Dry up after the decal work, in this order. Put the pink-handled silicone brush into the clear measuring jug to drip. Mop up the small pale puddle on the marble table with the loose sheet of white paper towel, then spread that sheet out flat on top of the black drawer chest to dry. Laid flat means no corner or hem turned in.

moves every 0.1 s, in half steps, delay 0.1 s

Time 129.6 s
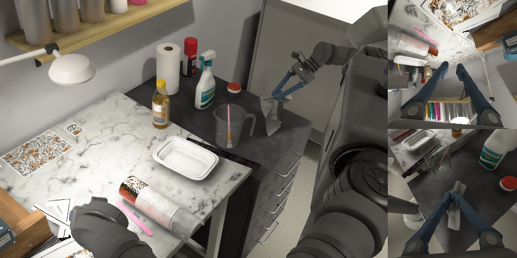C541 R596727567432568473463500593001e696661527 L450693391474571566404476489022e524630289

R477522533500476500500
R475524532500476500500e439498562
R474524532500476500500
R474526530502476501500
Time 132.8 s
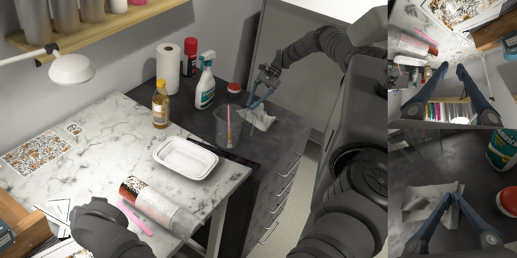C541 R578757587448569450431500572001e630656560 L450693391474571566404476489022e524630289

hold
R500504500
R500508500
R498512499
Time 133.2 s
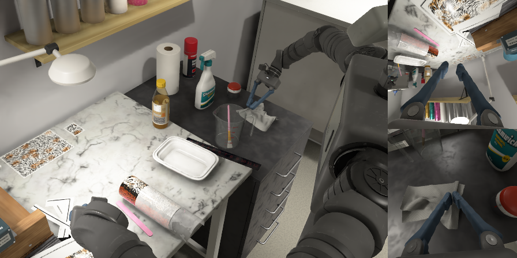C541 R578758587448569450431500572001e630656560 L450693391474571566404476489022e524630289

R498514499
R500516500
R500516500
R500516500
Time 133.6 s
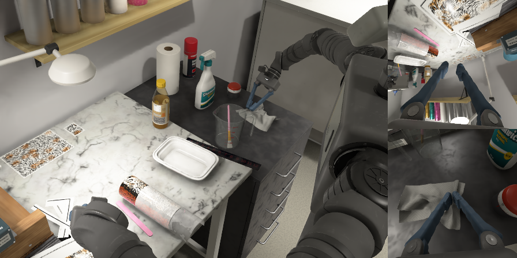C541 R578760587448569449431500572001e628659560 L450693391474571566404476489022e524630289

R500500500
hold
hold
hold
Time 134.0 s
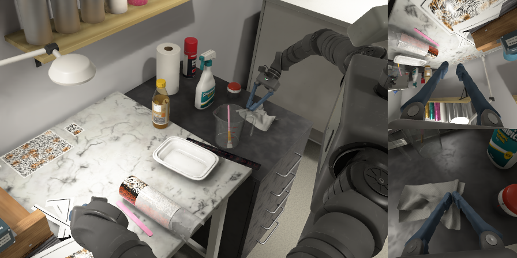C541 R578760587448568449431500572001e628659560 L450693391474571566404476489022e524630289

hold
hold
R498500499500500500527
R497500501
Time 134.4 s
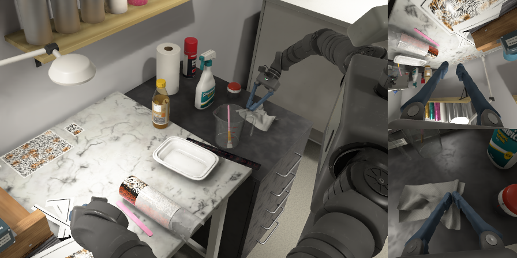C541 R578760587448569450431500572001e628659560 L450693391474571566404476489022e524630289

R496500503
R496502505
R492502507e494520495
R489504508
